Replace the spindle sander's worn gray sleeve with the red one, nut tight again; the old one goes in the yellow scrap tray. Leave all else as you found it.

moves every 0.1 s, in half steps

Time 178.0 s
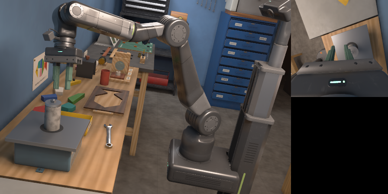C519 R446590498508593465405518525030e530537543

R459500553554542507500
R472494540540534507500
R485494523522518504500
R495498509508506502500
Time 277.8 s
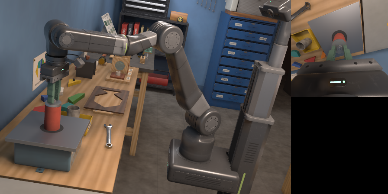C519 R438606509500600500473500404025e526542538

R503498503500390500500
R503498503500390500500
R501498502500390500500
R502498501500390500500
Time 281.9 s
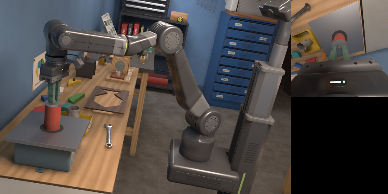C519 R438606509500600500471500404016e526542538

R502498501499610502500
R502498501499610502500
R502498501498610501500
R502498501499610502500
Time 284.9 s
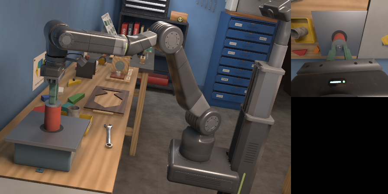C519 R437606509500600500513500401025e526542538

R503498503500390500500
R504498501502390501500
R502498501502390501500
R502498501500390500500
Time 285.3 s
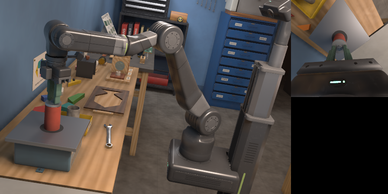C519 R438606509500600500574500433025e526542538

R501498502500390500500
R503498503500390500500
R503498503500390500500
R501498502500390500500
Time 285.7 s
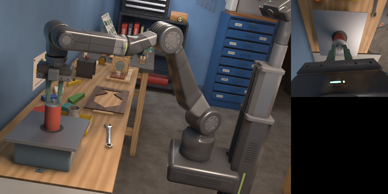C519 R438606509500600500599500517025e526542538

R501498502500392500500
R502498501500392500500
R504498501500390500500
R502498501500396500500
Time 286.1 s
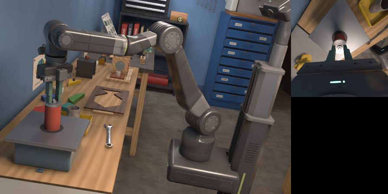C519 R438606509500600500556500583025e526542538

R501498502500434500500
hold
hold
R503496503499500502482
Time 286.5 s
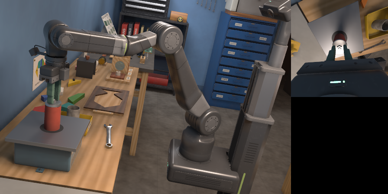C519 R437606509500600500530500595025e526542538

hold
hold
hold
hold
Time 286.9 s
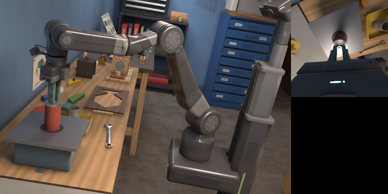C519 R438606509499600500530500595016e526541538

hold
R501498502500508500500
R501498502500542500500
R501498502500580500500
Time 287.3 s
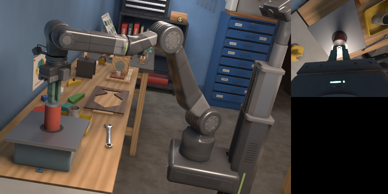C519 R438606509500600500549500587016e526542538

R502498501500600500500
R502500501498604499500
R501500502498604499500
R501500502500604500500
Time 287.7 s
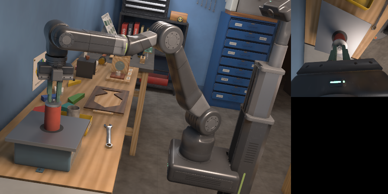C519 R438606509500600500596500530016e526542538

R501500502500604500500
R501500502500604500500
R501498502500604500500
R501498502500606500500
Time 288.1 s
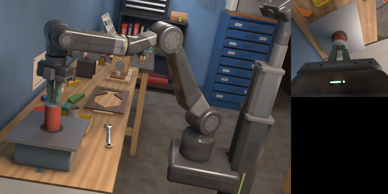C519 R438606509500600500589500455016e526542538

R501498502499606502500
R501498502499604502500
R501498502500604500500
R501498502500604500500
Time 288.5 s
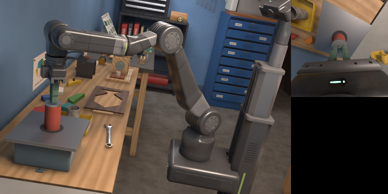C519 R438606509500600500533500406016e526542538

R501498502499604502500
R501498502499604502500
R501498502499604502500
R501498502499604502500
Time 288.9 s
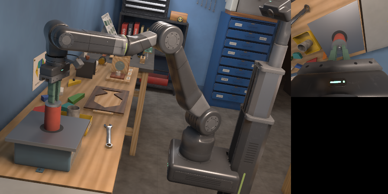C519 R438606509500600500459500409016e526542538

R501498502499604502500
R501498502499604502500
R501498502500606500500
R502498501500602500500
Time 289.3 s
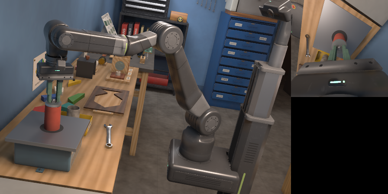C519 R438606509500600501408500461019e526542538

R502498501500566500500
R502500501498526501500
hold
hold
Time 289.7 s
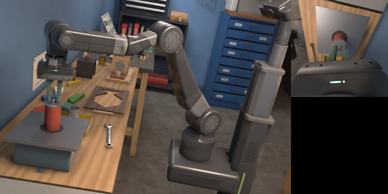C519 R438606509500600500402500480019e526542538

R502498501500502500514
hold
hold
hold
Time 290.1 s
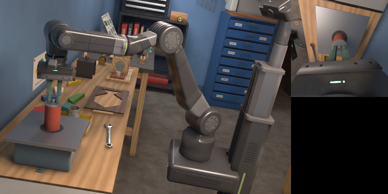C519 R438606509500600500402500480029e526542538

hold
hold
R503494503
R503474503
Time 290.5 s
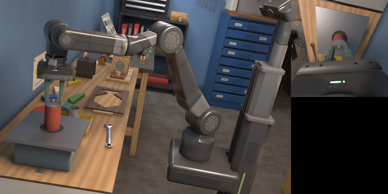C519 R438605509500600500402500481033e526542538

R505450504499500504538
R518436509494500513500
R533434515491500525500
R543438518487500532500
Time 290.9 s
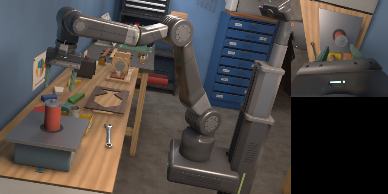C519 R442592511488599495403487481071e534535542

R543444518487500532500
R537454516488500528500
R532462513489498524500
R521478508494498515500
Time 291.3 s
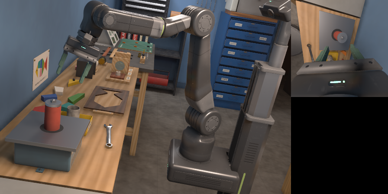C519 R449584514469594487407467482071e553525551

R509490505
hold
hold
hold
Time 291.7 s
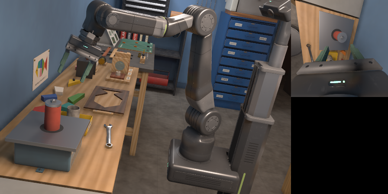C519 R449583514468594487408466482071e555524552

hold
hold
hold
hold
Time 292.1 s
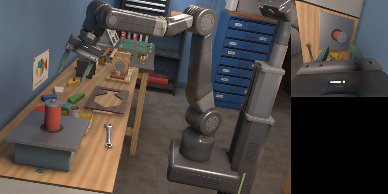C519 R449583514468594487408466482071e555524552

hold
hold
hold
hold
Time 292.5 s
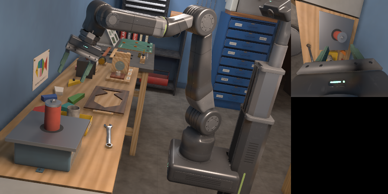C519 R449583514468594487408466482071e555524552

done
